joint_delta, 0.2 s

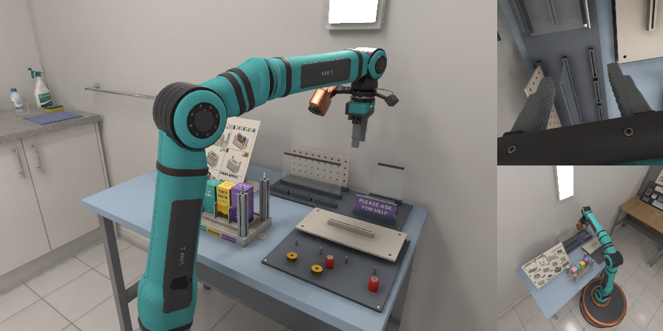R joints 31 6 82 0 91 -113, 623 -341 1068, 1 0 -100, -99 15 -1, 58. Base. Camera -402 -427 1377, 85 37 -37, 40 -92 -1

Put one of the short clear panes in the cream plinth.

R506497508505482719530 B500500500
